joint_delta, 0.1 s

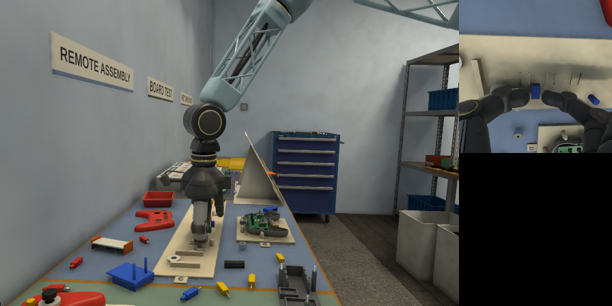R joints 48 60 25 98 -49 34 117, 648 -348 820, -2 -5 -100, -31 -95 6, 16, tips 0 -21 158, 30 125 157, 0 19 160, -30 124 157. Torso joints 615. Camera 775 347 1103, -26 -96 -11, -97 26 3

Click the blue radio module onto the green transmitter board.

R499503497499498497501500t500500499i500501500m500500500r500500500
